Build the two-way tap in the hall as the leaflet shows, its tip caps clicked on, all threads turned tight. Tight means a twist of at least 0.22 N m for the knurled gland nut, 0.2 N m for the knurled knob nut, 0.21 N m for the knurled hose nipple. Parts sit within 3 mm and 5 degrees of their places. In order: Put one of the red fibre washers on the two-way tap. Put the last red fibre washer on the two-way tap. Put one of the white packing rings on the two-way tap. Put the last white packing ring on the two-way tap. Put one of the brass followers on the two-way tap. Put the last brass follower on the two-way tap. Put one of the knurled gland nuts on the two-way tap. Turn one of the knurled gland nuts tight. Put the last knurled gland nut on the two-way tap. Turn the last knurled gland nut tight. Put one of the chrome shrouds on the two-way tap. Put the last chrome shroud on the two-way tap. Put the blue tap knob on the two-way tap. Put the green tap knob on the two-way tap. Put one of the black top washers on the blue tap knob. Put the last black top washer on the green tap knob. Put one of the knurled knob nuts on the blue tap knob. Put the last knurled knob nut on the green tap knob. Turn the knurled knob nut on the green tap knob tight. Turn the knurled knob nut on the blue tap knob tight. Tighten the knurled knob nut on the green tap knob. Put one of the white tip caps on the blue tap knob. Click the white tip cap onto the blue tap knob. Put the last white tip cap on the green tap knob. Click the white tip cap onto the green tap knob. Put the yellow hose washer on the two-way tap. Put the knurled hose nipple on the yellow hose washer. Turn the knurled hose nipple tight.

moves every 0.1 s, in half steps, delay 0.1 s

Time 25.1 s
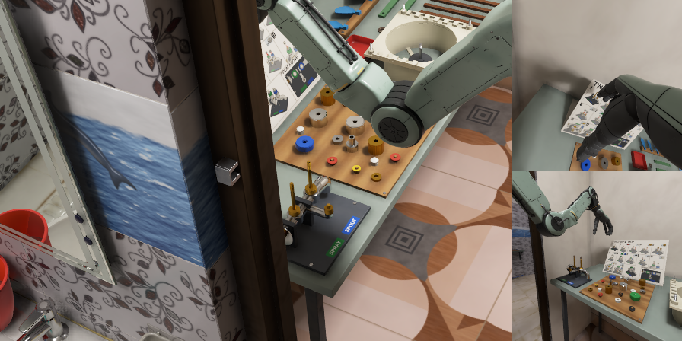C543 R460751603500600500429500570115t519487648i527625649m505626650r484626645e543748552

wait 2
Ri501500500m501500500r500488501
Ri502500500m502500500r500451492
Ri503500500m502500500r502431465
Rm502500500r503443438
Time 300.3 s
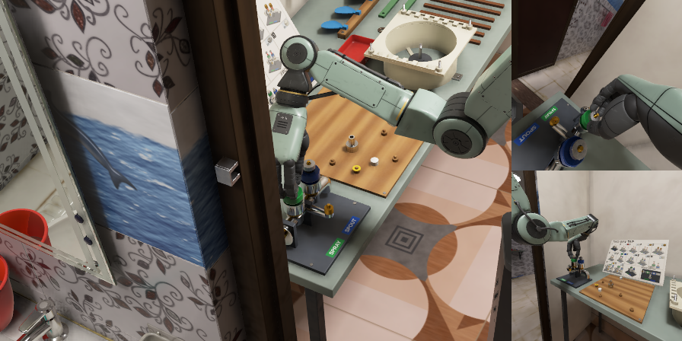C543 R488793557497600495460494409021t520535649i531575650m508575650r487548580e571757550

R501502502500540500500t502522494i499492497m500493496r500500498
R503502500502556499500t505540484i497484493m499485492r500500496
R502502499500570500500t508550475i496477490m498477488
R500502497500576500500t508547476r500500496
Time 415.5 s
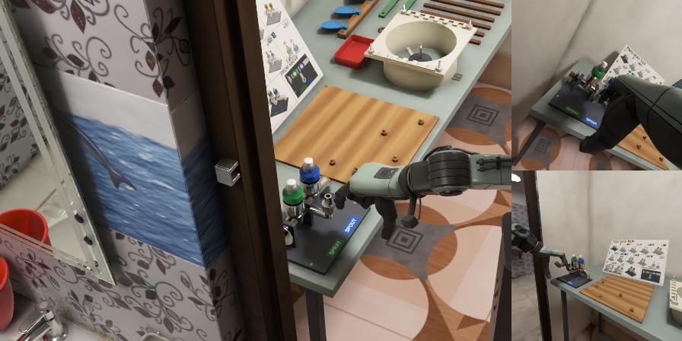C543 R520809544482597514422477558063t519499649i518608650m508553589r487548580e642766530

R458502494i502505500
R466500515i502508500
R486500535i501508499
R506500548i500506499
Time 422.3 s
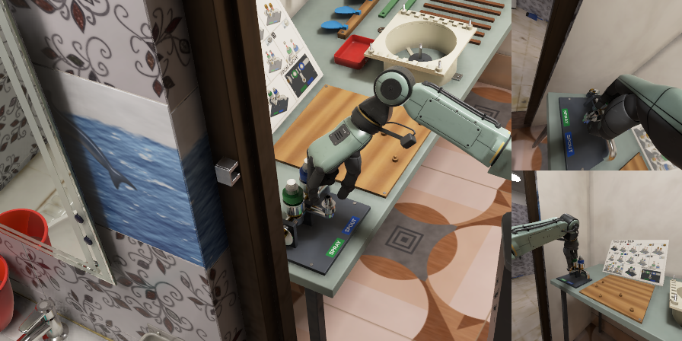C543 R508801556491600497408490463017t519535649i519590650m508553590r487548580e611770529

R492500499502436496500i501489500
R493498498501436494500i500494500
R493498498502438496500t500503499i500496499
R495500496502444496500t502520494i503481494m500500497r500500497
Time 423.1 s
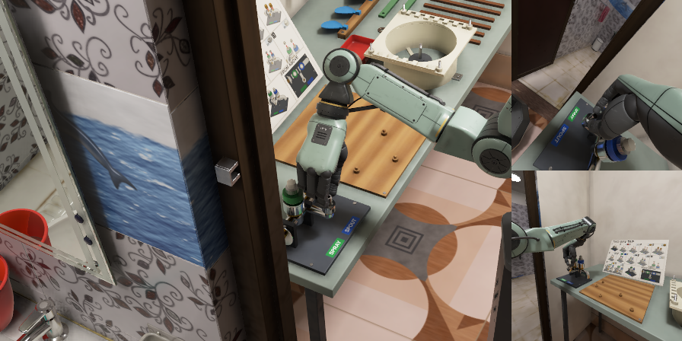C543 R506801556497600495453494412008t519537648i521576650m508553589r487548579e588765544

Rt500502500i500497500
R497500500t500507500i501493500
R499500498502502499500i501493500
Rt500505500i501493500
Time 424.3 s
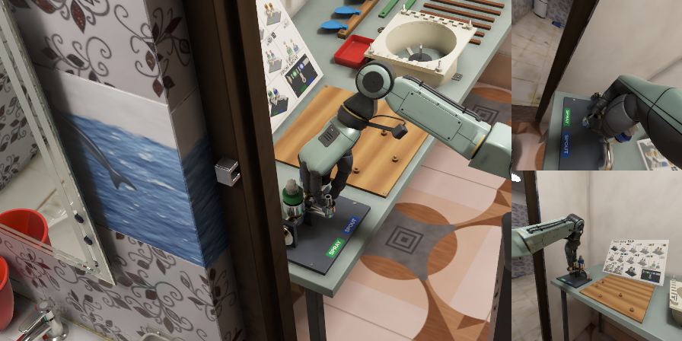C543 R506801555496600498409495459000t516543648i522569650m508552583r487549574e603769534

R501500502501568502500
R503498500501564502500m500500496r500501497
R503498500501558502500
R503500500501556502500t507519494m500501497r500501497
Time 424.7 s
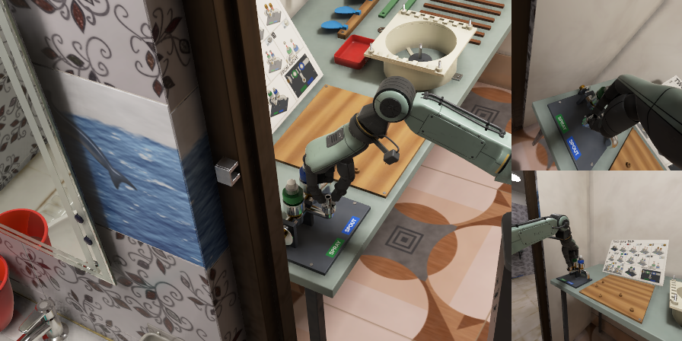C543 R506801556495600500400495508000t517543648i521570650m508553579r487550570e614770527

R503498500501558502500
R503498500500558500500
R502498499502556499500m500501499r500501499
R502498499502558499500
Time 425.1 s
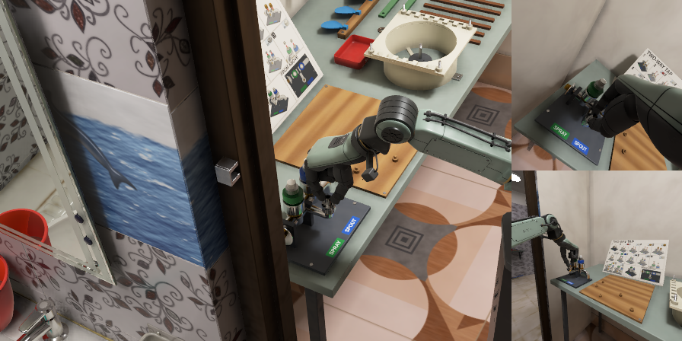C543 R506801556495600502413495549000t518542648i521570650m508554576r486551568e618769526

R502500499500560500500
R502500499500564500500
R502498499502568499500
R499498498500572497500
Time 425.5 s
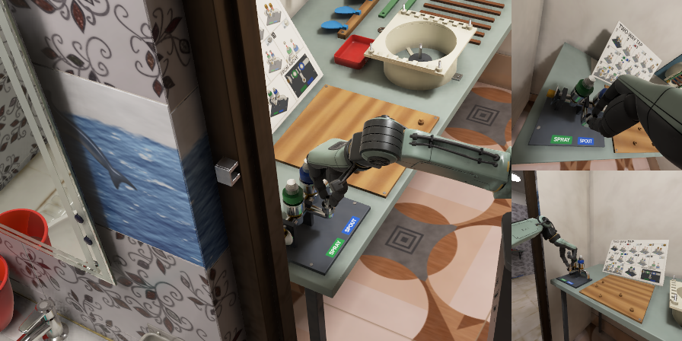C543 R506801556497600504446495584001t519542648i521570650m508554576r486551567e612770527

R499498498499570498500
R499498498500562500500
R499498498502550499500
R500498500500528497500
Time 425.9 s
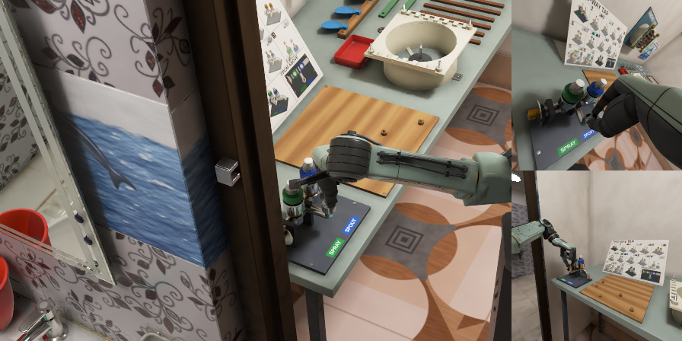C543 R506801555500600506497494600001t519542648i522569650m508554576r486551567e595768526

hold
R500498500
hold
Rt504514496i502487496
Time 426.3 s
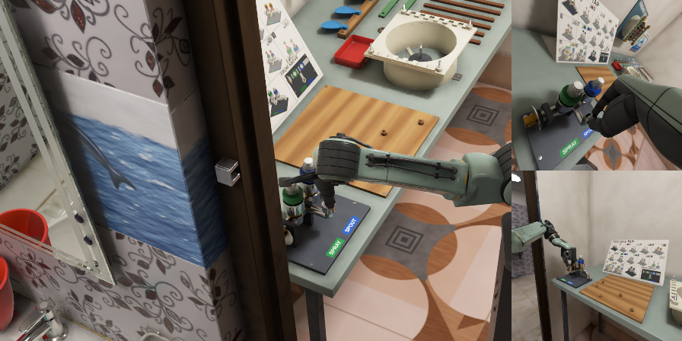C543 R506801555501600506501494600001t519542648i522569650m508554576r486551567e593767526

Rt501504499i500496499
R500498500498498501500t500499500i500501500
hold
R500500500503492500500t500499500
R500500500506470501500i500500499
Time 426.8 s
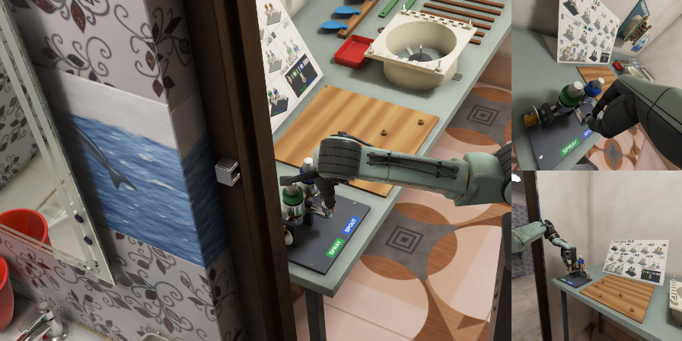C543 R506801556500600505499495600004t518540649i521571650m508554576r486551567e593767526

R502500499508452501500t501497500i500503500
R504500499510442503500t501493500i499508500m500500502r500498504
R504502499509440506500t501489500i498511500m500498508r500497507
R503508500509440506500i499509500m500499505r500497508
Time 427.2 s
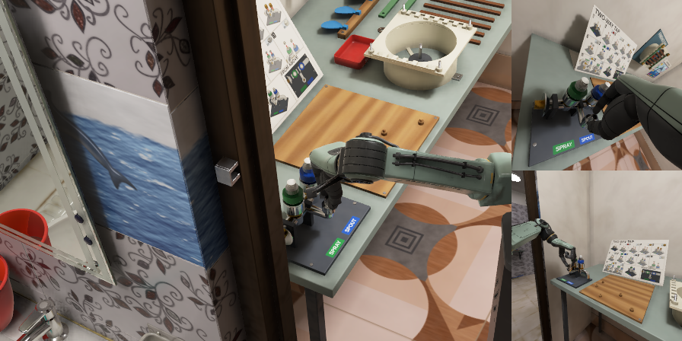C543 R506801556495599511458488590014t519533649i521579650m508553579r487549571e609769527

R503516500509438506500i499505500m500499507r500499507
R503518498508438507500t500499500m499501505r500500505
R504518499506440508500
R504516502502448506500m500500503
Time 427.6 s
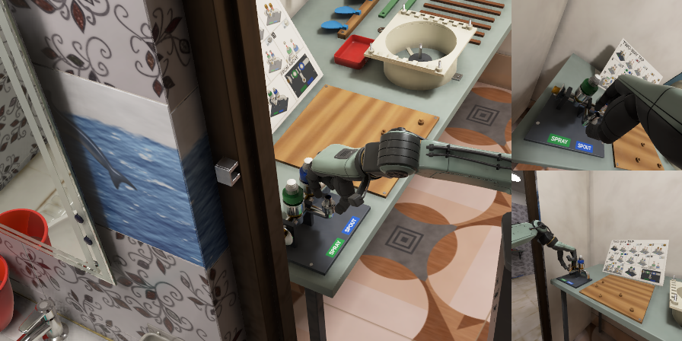C543 R506804555487598513426482564022t519528649i520584650m508553586r487548578e622769527

R501512502500454503500m500500502r500500501
R501510502500462503500m500500502
R500506503500480503500m500500502
R500502500
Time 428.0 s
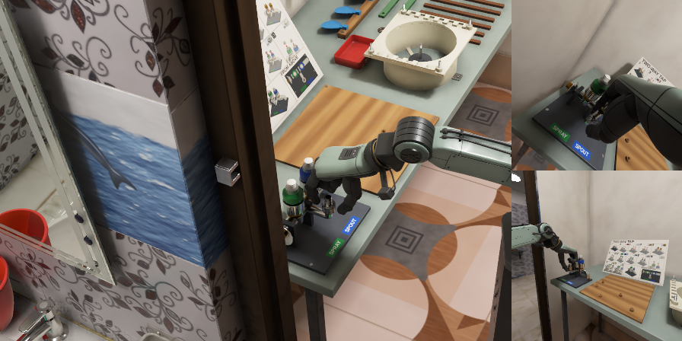C543 R506807556481598509409479537021t519528649i520584650m508553589r487548580e629768524

hold
hold
Rt500503500i500497500
Rt500505500i500495500
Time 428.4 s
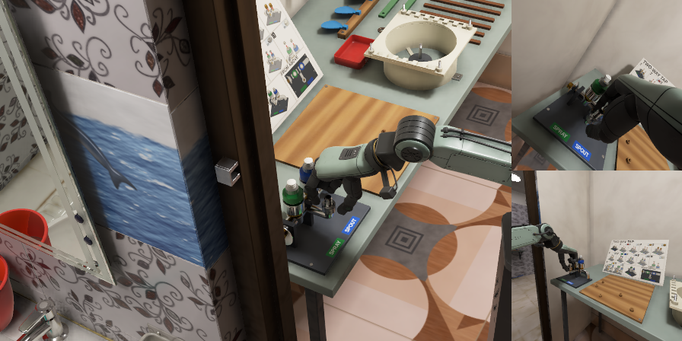C543 R506807556481598508410479537021t519528649i520584650m508553589r487548580e629768524

Rt500505500
Rt500505500i501495500
Rt500499500i501495500
Rt500502499i500497499
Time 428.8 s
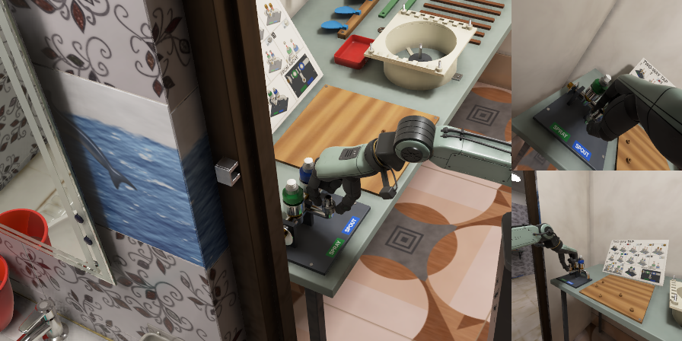C543 R506807556481598508410479537014t519533649i521579650m508553589r487548580e629768524

Rt502522493i503479493m500500498r500500498
Rt505540484i507463484m500500496r500500496
R500500500500504500500t506548477i509455476
R499500498500518500500m500500496r500500496
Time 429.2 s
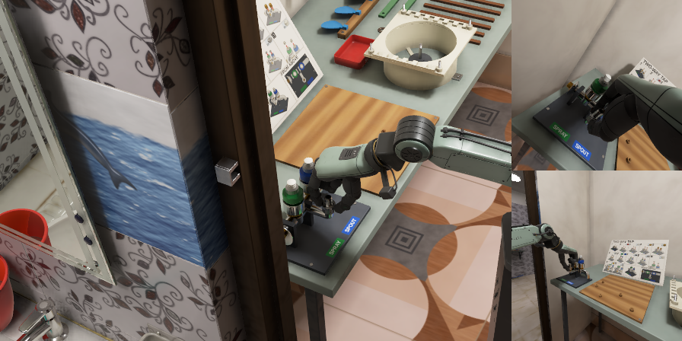C543 R506807556481598509410479539010t518536648i521576649m508553586r487548576e629768524

R498500497500530500500i509456476m500500496r500500497
R496500495500536500500t512544479m500500496r500500497
R496500495500536500500m500500496r500501497
R498500497500536500500
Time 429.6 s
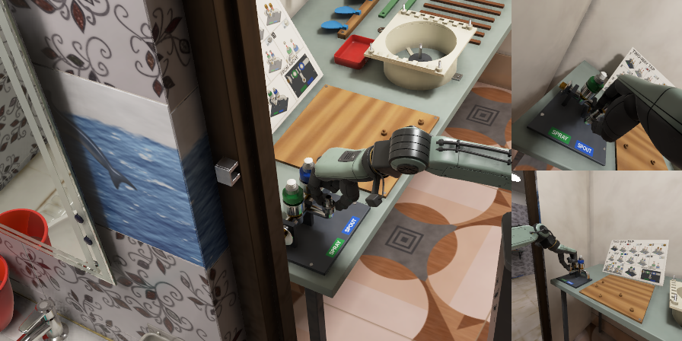C543 R506807556484598513423480560006t511539646i522575649m508553581r487549572e626769526

R498500497500536500500t517543479i508457477m500500497r500501497
R496500495500536500500m500500497r500501497
R496500495500536500500
R495500496500538500500t518543479m500501498r500501498
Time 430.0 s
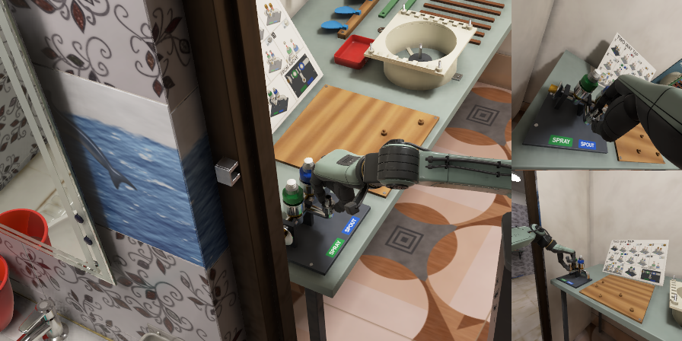C543 R506807556487598516439480577006t512539646i522575649m508553578r486550569e622769527

R495500496500538500500
R495500496500536500500
R493500498500536500500
R493500498500536500500t518543478r500501500
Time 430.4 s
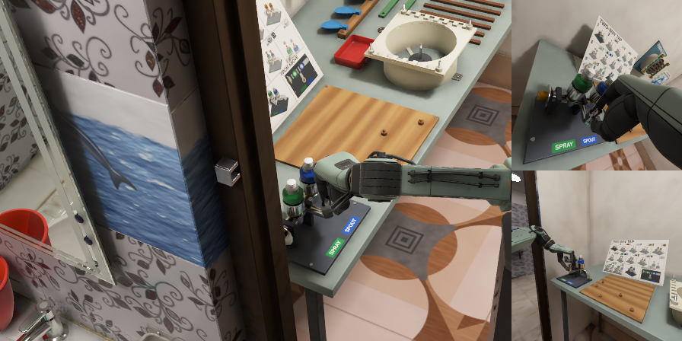C543 R507807556492598519463480591007t514539647i522575649m508554576r486551567e612770527

R490500497502536499500
R490500497502536499500
R492498499501536502500
R490498500501536502500
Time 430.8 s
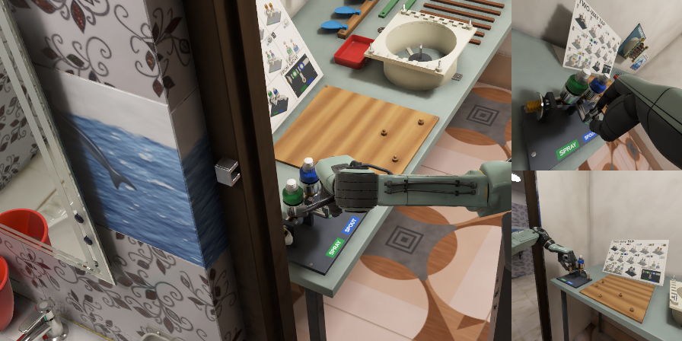C543 R507807555499598521493479598007t517539647i521575649m508554576r486552567e599768525

R488498501500532500500
R488498501500518500500t515544478i509458478
hold
hold
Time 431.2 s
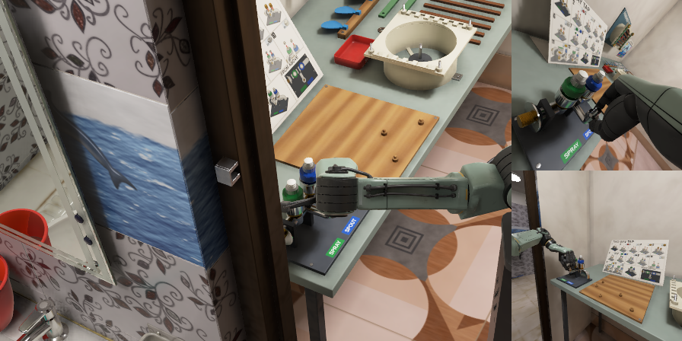C543 R507807555502598520507479598007t517539647i521575649m508554576r486552567e592767524

hold
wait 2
Rt509524492i504477492
Rt501500500i500499500
Rt500499500i500501500
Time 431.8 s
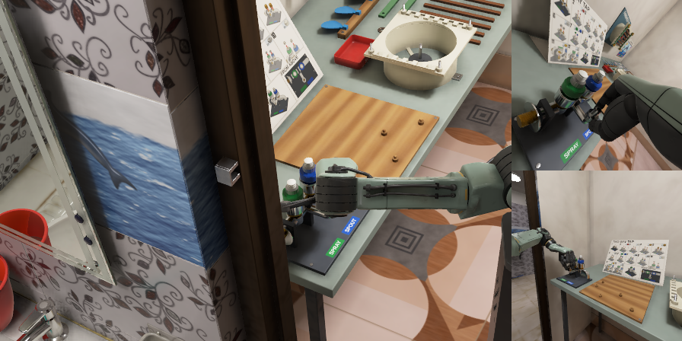C543 R507807555502598520507480598008t517538647i521575649m508554576r486552567e592767524

hold
Rt502501499i500500499
Rt502501499
Rt503498500i500504500m500500501r500500501
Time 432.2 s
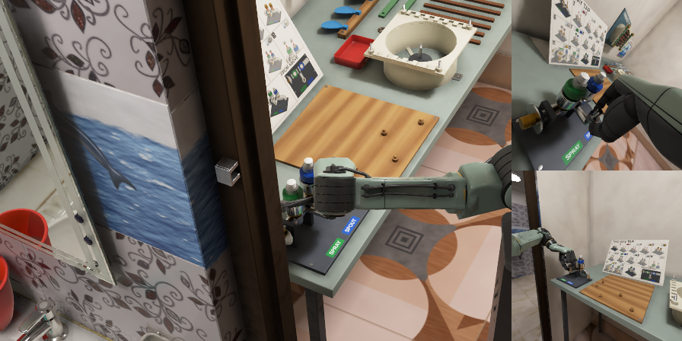C543 R506807555502598521507479598013t515534647i521578649m508554576r486552567e592767524

Rt504493501i499508501m500499506r500498505
Rt505493501i499508500m500498509r500497508
Ri499504500m500499509r500497508
Rt500499501i500499500m500500507r500499506
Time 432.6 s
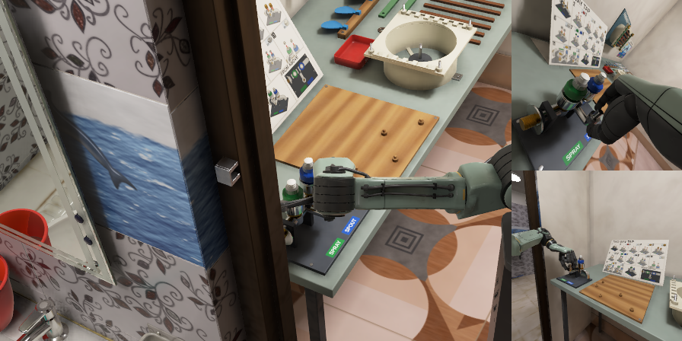C543 R506807555502598521507479598022t519529648i520585650m508553582r487549572e592767524

Rm500500503r500500504
Rt499501500m500500502
hold
Rr500500501
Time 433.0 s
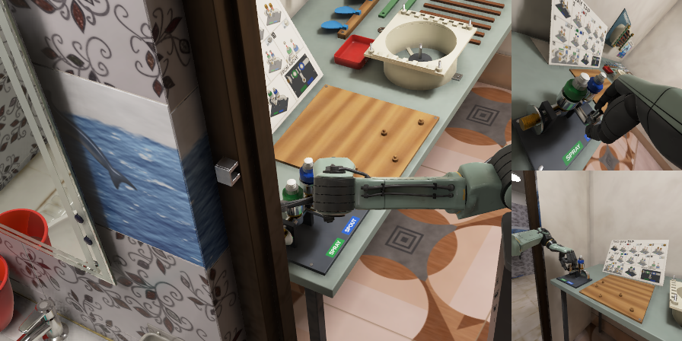C543 R506807555502598521507479598022t520528648i520585650m508552589r487548579e592767524

hold
Rm499500501
R500502500
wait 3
R501500502500482500500
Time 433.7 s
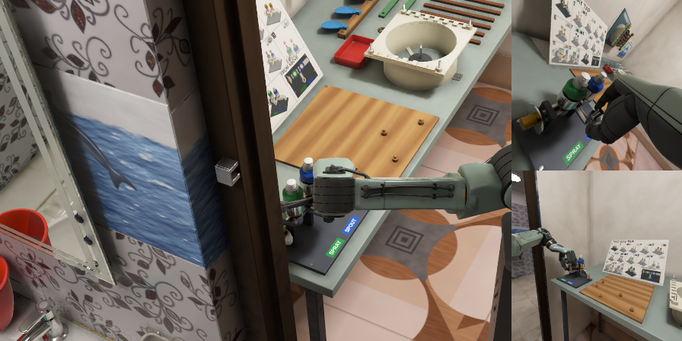C543 R506807555502598521507479598022t520528648i520585650m508552589r487548580e592767524

R503500500500460500500
R506500501500442500500
R504500502498430501500
R504500502500424503500
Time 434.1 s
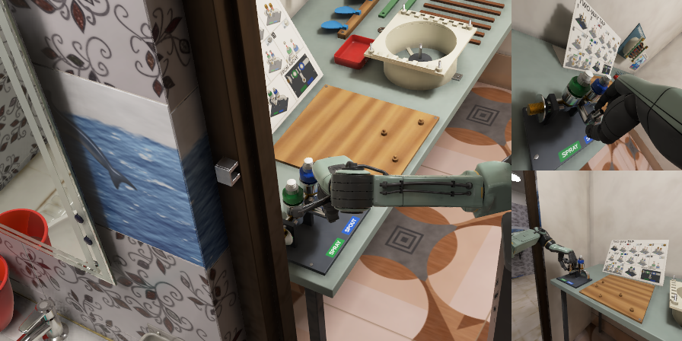C543 R506807555496598520474480594022t520528648i520585650m508552589r487548580e608769527

R504500502501426502500
R501500502501434502500
R501500502500444503500
R501500502498450501500
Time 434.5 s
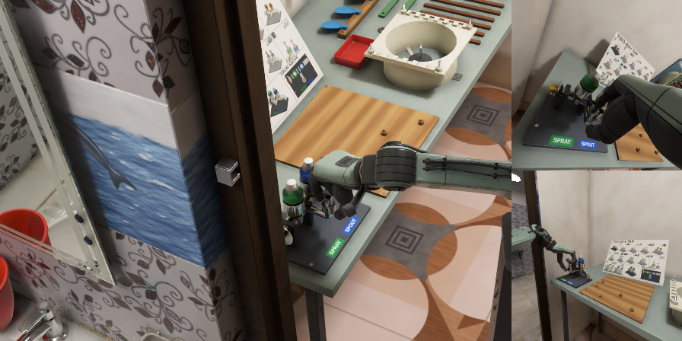C543 R506807556486598515430480568022t520528648i520585650m508552589r487548580e625769527

R501500502498454501500
R501500502500456503500
R501498502500466503500
hold
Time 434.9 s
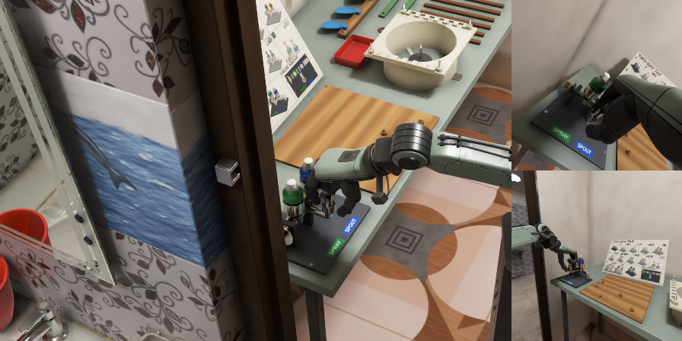C543 R506807555482598509411480540022t520528648i520585650m508552589r487548580e629768524

hold
R500502500500500500500
hold
hold
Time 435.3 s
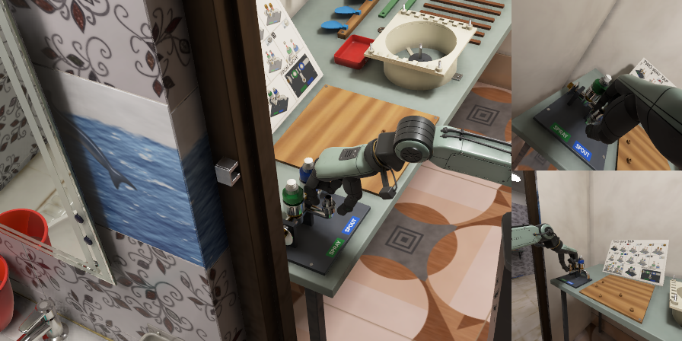C543 R506807556481598508410479537022t520528648i520585650m508552589r487548580e629768524

Rt500502500i500498500
Rt500504500i500496500
hold
Rt500503500i500496500
Rt499503500i500496500
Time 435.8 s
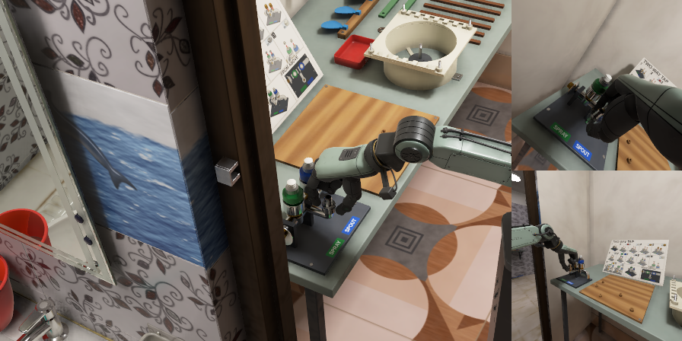C543 R506807556481598508410479537016t520531648i520582650m508552589r487548580e629768524

Ri500496500
Rt500499500i500496500
Rt500498500i500498500
Rt502517495i503483495m500500498r500500498
Rt504536487i506467486m501500496r500500496
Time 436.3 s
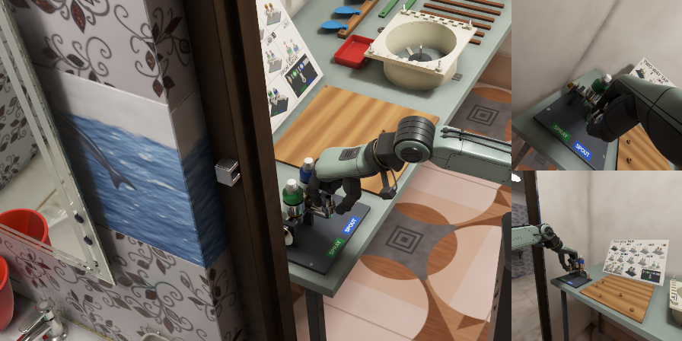C543 R506807556481598508410479537015t519532648i520578650m508552589r487548580e629768524

Rt505541483i508461481
Rt505541483m500500496r500500496
R500500500500508500500t506541482i507460480m500500496r500500497
R500500500500522500500t506542481m500500496r500500497
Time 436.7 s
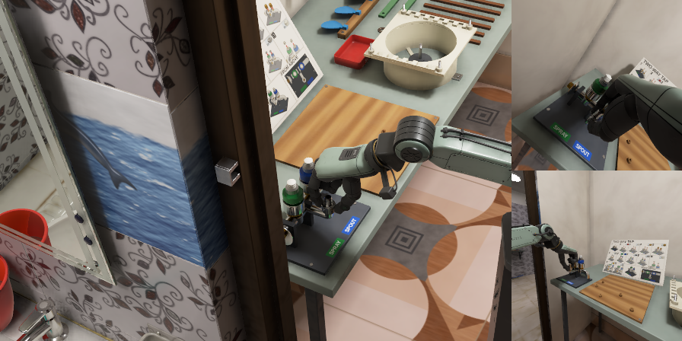C543 R506807556481598508410479538009t519536648i521576649m508552584r487548575e629768524

R500500500500532500500t506543481i508459479m500500496r500501497
R500500500500534500500t507544480i508458478m500500496r500501497
R497500500500534500500t508545478i509456476m500500496r500501497
R497500500502536499500m500501497r500501497
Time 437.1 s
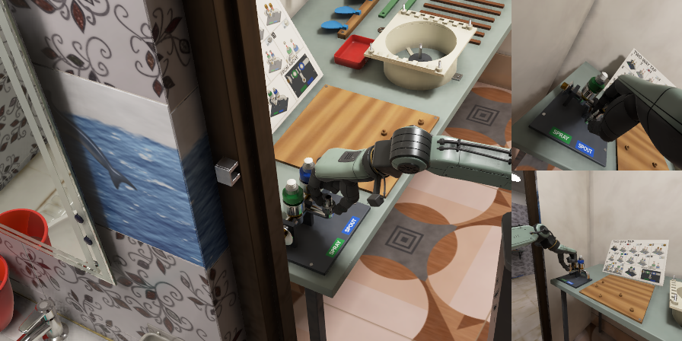C543 R506807555483598512421480558009t518536648i522576649m508552579r487549571e626769526

R498500501502536499500m500501498
R498500501500534500500
R498500501500534500500m500501499r500502499
R498500501500536500500
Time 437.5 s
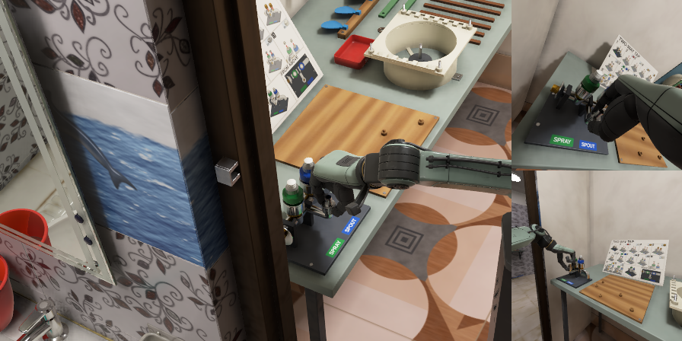C543 R506807555487598516440479577009t518536648i521576649m508553576r486550568e619769527

R498500501500536500500
R498500501502534499500
R500500503502534499500
R500500503500536500500
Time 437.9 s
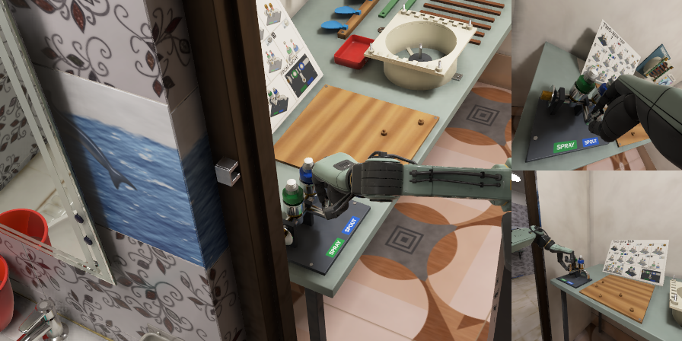C543 R506807555492598519462479590010t515536647i521575649m508554576r486552568e610769527

R501500502499528498500t513546478
R502500503500514497500
hold
hold
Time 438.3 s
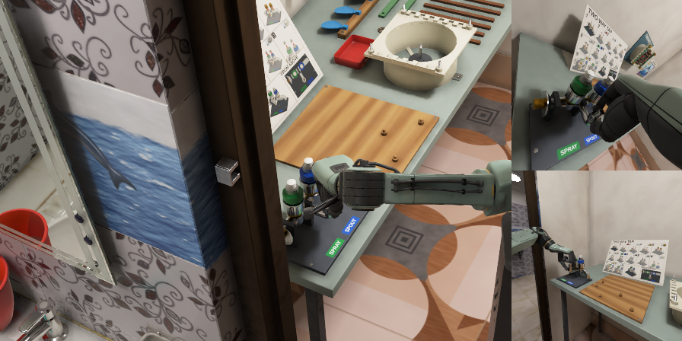C543 R505807555495598521476479595009t513536647i521575649m508554576r486552568e605769526

R502500503500512500500t516546478i509457477
R502500503500524500500
R501500502499528498500
R501500502499530498500
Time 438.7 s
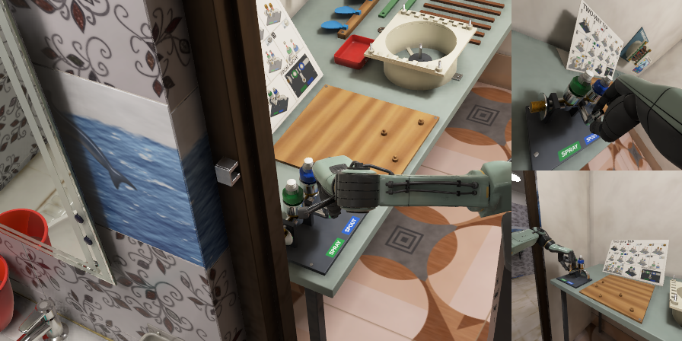C543 R505807555496598521485479596010t514536647i521575649m508554576r486552568e601769526

R502500503500530500500t517546478
R504500502500526500500
R507500502499516498500
Rt517546477i508458478
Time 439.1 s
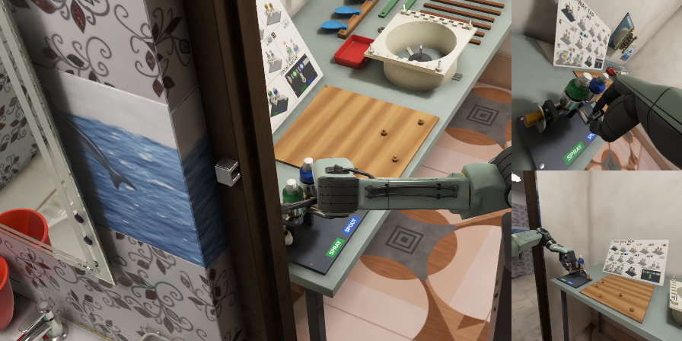C543 R505807555500598521505479598009t514536647i522575649m508554576r486552568e593767524

hold
Rt518547477
hold
hold
Rt519547477
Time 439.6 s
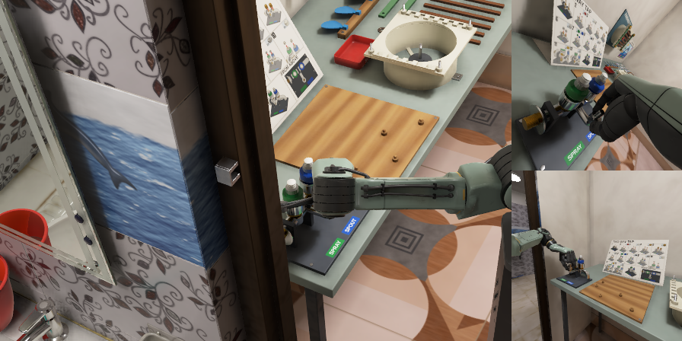C543 R505807555501598521506479598009t514536647i522575649m508554576r486552568e592767524

hold
hold
Rt510526492i503477492
Rt498500500i500499500
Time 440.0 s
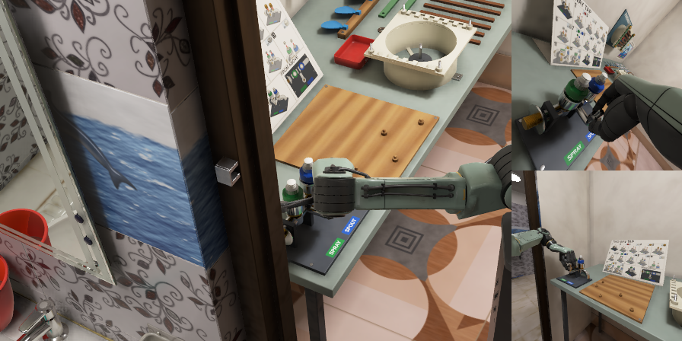C543 R505807555501598521506479598010t519536648i522575649m508554576r486552568e592767524

Ri500501500
Rt496500499
Rt498501499i499500499
Rt499501499i499500499
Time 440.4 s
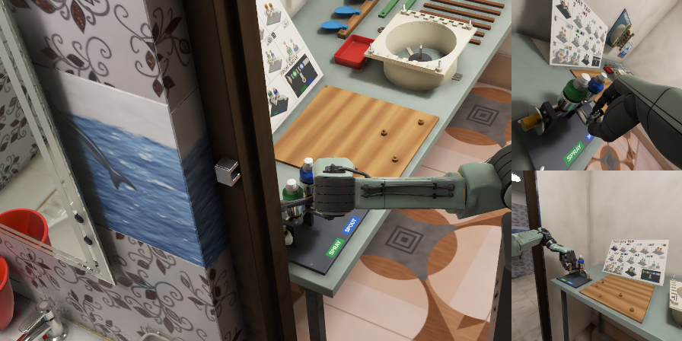C543 R505807555501598521507479598014t516533648i523577650m508554576r486552568e592767524

Rt499497500i499504500m500500501r500500501
Rt502493500i499508500m500499506r500498505
Rt504494501i498508501m500498509r500499506
Rt504498501i499504501m500498509r500499506
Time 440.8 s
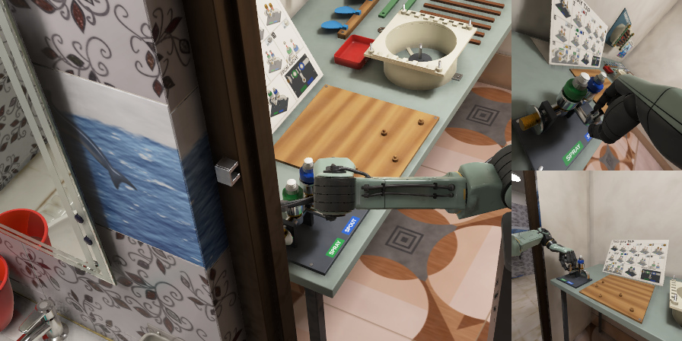C543 R506807555502598521507479598019t515529648i521582649m508554578r487551569e592767524

Ri499500500m500500507r500499506
Ri500498500r500498505
Ri500498500r500498504
Rt500501500m499500501
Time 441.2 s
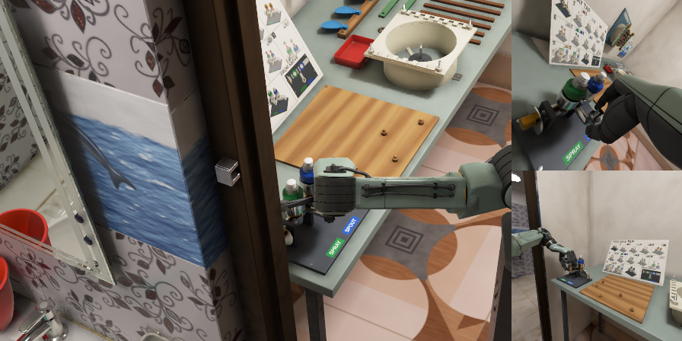C543 R506807555502598521507479598022t519527649i520585650m508552588r487549578e592767524

hold
R500500500500490500500m500500501
R500500500500472500500
R502500499500452500500
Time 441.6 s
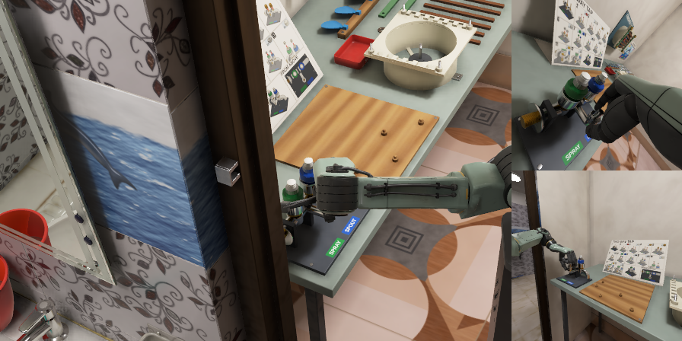C543 R506807555501598521501479598021t519528649i520584650m508552589r487548580e593767525

R504500499500436500500
R504500502501428502500
R504500502500424503500
R504498502500428503500
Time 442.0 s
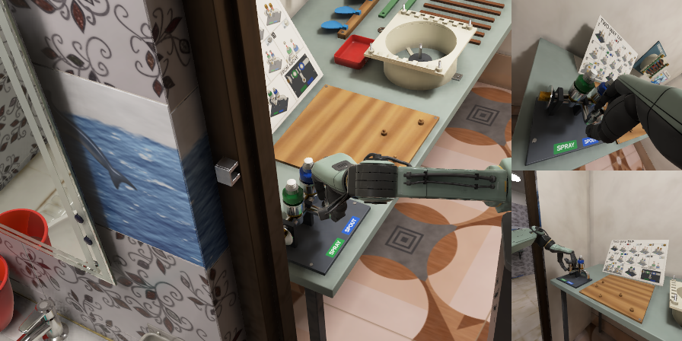C543 R506807555491598518454480587021t519528649i520584650m508552589r487548580e611770527

R502498503500440503500
R501500502501448502500
R501500502501452502500
R500500503498454501500
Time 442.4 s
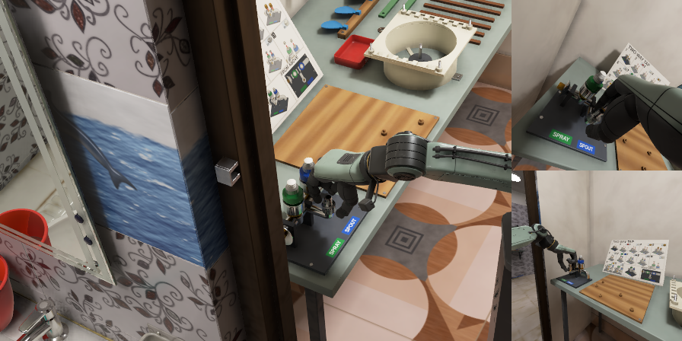C543 R506807555484598512418480554021t519528649i520584650m508552589r487548580e627769526

R500500503498460501500
R500498503500476503500
hold
hold
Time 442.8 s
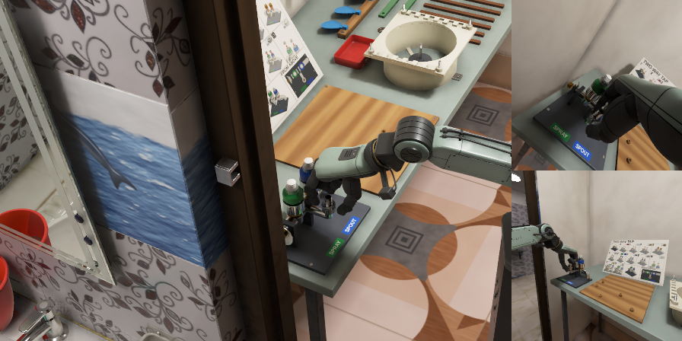C543 R506807556481598508409479537021t519528649i520584650m508552589r487548580e629768524

hold
Rt500504500i500496500
Rt500506500i500495500
Ri500495500
Rt500502500i500494500
